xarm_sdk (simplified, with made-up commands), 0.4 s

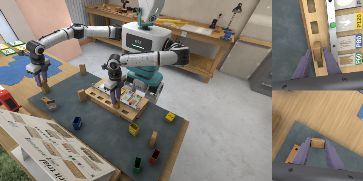R 643 -420 939, 9 -24 -97, -94 -35 0, 39. L 493 76 948, -1 0 -100, -100 1 1, 34. Base. Camera 923 427 1512, -67 -35 -65, -52 85 8
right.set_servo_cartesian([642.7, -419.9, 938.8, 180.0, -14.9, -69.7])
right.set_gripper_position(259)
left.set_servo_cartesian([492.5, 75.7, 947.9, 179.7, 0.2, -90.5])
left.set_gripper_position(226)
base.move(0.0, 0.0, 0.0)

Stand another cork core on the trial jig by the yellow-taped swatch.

right.set_servo_cartesian([638.3, -406.6, 1006.1, 180.1, -14.7, -66.6])
right.set_gripper_position(193)
left.set_servo_cartesian([496.4, 90.4, 990.8, 179.7, 0.1, -87.1])
base.move(-0.1, 0.0, 0.0)
